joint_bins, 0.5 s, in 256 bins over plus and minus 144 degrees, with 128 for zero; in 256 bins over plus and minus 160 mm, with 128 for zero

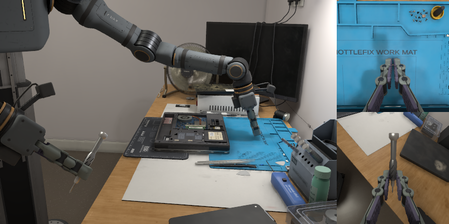R joints 32 -6 75 39 -90 -88, 611 -8 155, 18 71 -69, 97 0 25, 13. L joints 26 48 44 37 -63 16, 500 681 37, 24 24 -94, 73 -68 1, 4. Torso joints 712. Camera 1118 -200 427, -75 59 -30, 62 78 0

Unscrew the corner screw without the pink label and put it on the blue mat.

128 128 128 128 128 128 0 129 127 126 127 129 127 9 128
